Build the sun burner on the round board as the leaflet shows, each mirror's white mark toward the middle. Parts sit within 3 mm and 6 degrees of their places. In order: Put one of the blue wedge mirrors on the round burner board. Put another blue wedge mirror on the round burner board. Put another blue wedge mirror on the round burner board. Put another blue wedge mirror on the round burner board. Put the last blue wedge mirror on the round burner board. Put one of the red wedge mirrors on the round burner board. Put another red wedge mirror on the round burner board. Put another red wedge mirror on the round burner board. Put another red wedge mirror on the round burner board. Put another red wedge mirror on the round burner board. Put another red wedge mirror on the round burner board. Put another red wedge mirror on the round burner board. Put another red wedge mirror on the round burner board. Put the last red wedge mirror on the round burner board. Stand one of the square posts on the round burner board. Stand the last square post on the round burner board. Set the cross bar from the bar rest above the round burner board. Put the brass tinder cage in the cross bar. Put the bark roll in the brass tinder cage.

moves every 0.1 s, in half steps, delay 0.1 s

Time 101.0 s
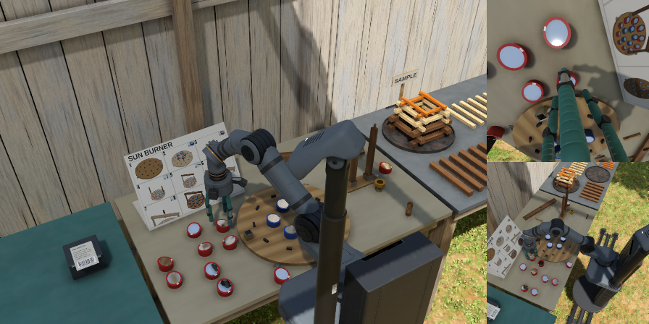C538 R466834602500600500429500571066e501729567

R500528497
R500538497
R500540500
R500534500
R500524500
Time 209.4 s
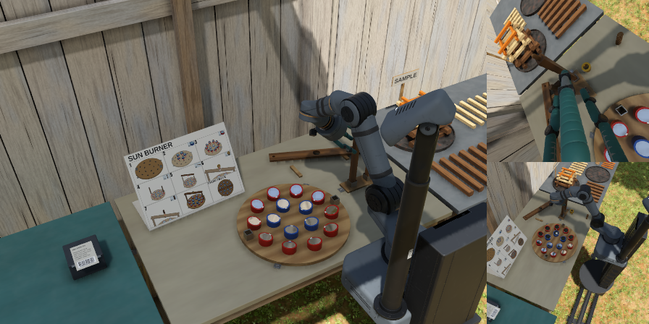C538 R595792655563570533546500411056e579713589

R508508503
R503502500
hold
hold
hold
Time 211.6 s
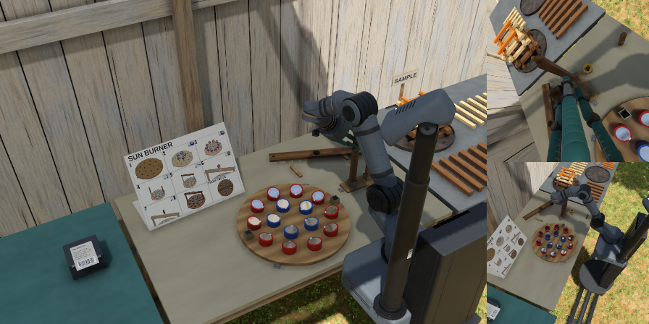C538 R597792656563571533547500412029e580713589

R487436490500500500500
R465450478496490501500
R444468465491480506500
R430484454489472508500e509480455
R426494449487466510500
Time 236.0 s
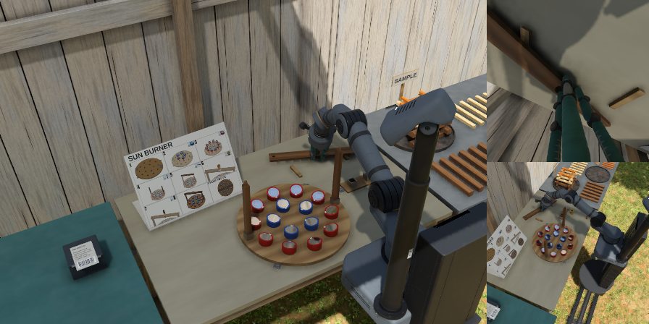C538 R565842702500591542507542409031e582748621

R500506500
hold
hold
R500500500500500500468
hold
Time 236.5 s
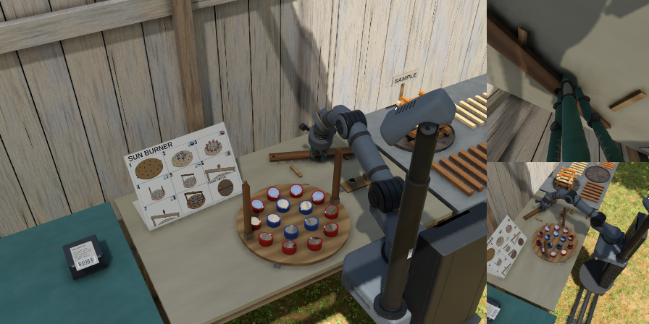C538 R565843702500591542507542410031e582749622

hold
hold
hold
hold
hold
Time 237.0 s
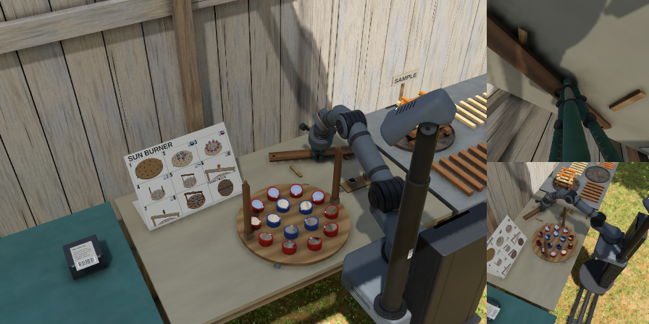C538 R565843702500591542507542410015e582749622

hold
hold
hold
R500484500
R500460500
R500428503
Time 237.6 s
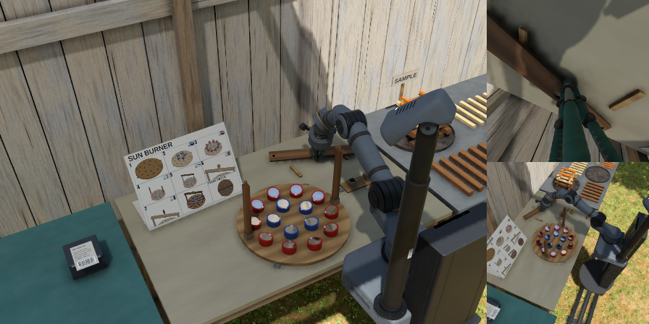C538 R565842702500591542507542409014e582748621

R500408500
R499402496
R495406489
R488418464496498499500
R481426437492494497500
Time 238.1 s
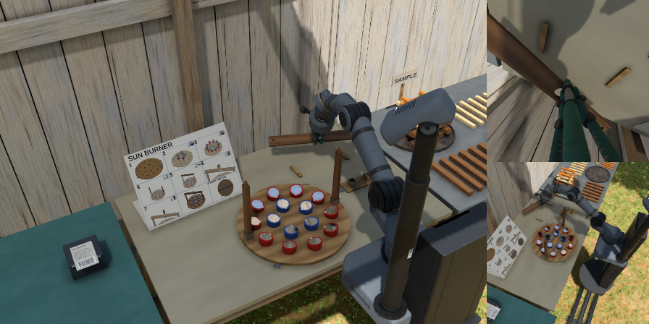C538 R565820701500591542507542410014e583737616

R474436419489490497500
R470444412487490496500
R470450409487490496500
R470450409487490496500
R472448408486490497500
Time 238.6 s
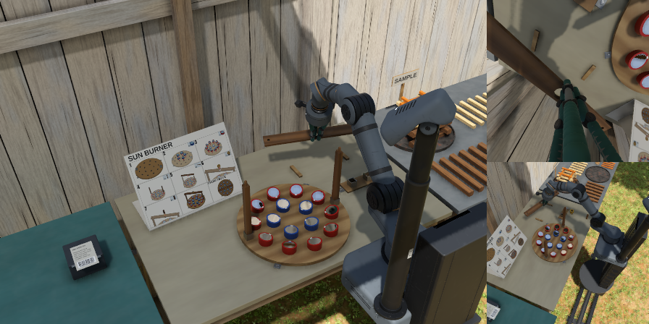C538 R559803681500594535516534407014e582721602

R472448408486490497500
R472450408487490496500
R470450409487490496500
R470448409486490497500
R472448408487490498500
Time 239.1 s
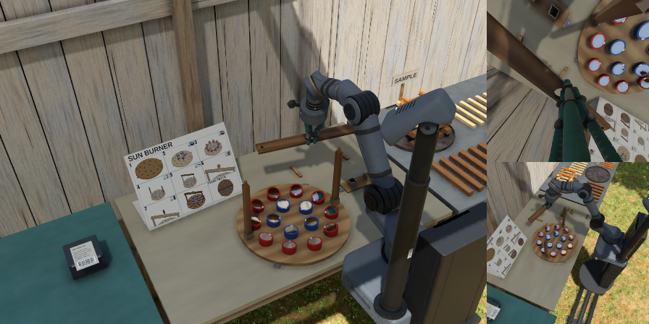C538 R552789656500597525525524406014e581711588

R472448408487490498500
R472448408487490498500
R469450410487490498500e498490466
R470450412489490497500e496492470
R472448410487490498500
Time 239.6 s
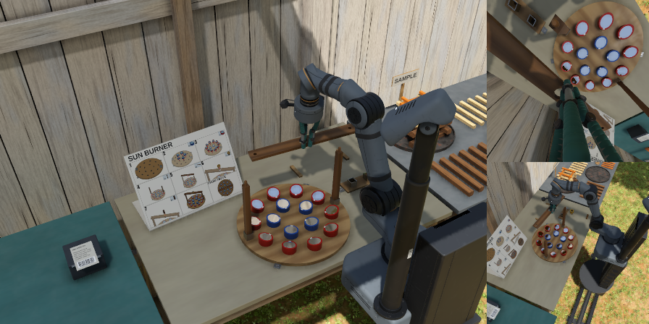C538 R544775632499599514535514407014e581705575

R470448409486490500500
R470452409484488498500
R473460415484486498500
R477480427490490498500
R483504445
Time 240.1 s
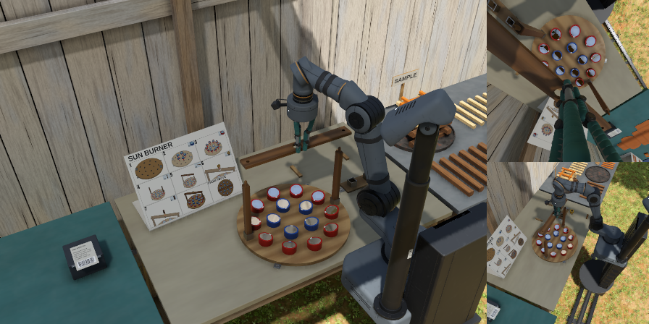C538 R537762608499600503544503410014e579704567

R489528469497500500500
R497544489497500500500
R500536500
R501520501
R500508500
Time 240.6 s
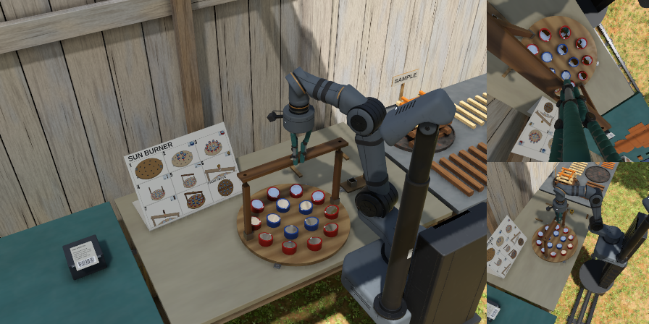C538 R535768601500600500546500411014e580703564

hold
R500502500
hold
hold
hold
